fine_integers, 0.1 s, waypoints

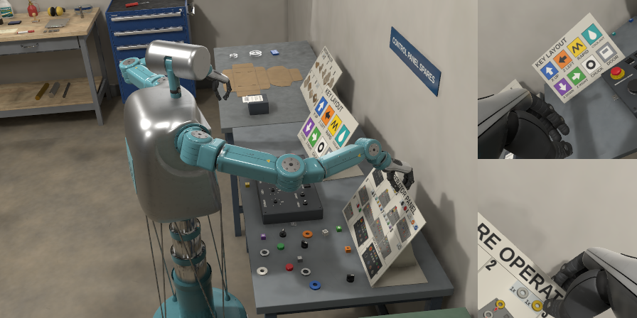R 696 -411 251, 13 -3 -99, 96 -26 14, 2, tips 16 38 124, 24 55 124, 6 53 125. L 312 420 319, 0 1 -100, -100 -1 0, 8, tips 15 -35 125, 24 -58 125, 6 -59 126. Base. Camera -232 -1640 1304, 24 82 -53, 95 -31 -6
69646,-41119,25063,24084,18393,1297,165,1557,3752,12366,2352,5513,12442,599,5322,12493,31229,41960,31900,-22227,22111,14,846,1481,-3514,12460,2411,-5835,12524,635,-5885,12568,0,0,0

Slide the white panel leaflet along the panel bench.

69413,-41951,24955,23965,18512,1230,41,1950,6796,10888,2076,4054,11827,485,3825,11592,31286,42011,31905,-22226,22110,13,867,1484,-3454,12433,2413,-5973,12566,651,-5856,12480,-21,-50,-2
